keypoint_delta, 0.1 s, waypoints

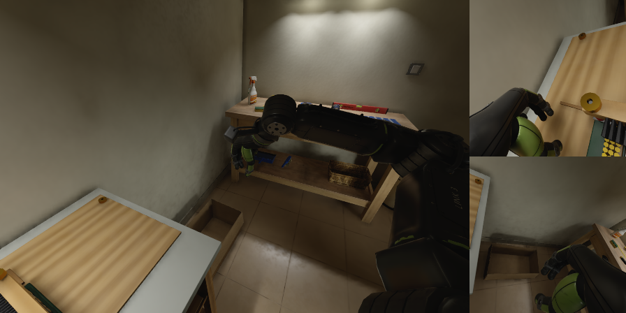R 26 324 438, 0 100 0, -50 1 87, 30, tips 15 24 124, 24 69 125, 6 69 125, -10 40 66, -21 39 59. L -642 473 177, 1 100 0, 42 0 -91, 40, tips 16 -19 125, 24 -75 125, 6 -74 125, -10 -41 66, -21 -39 59. Base. Camera 587, 0 54 84, 100 0 0

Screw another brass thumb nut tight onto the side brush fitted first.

R500500500503500496498501503t501500500i500500500m500500500r500500500l501501500 L441530477512501502487500498t500500500i500500501m500500500r500500498l500500500 B500500500
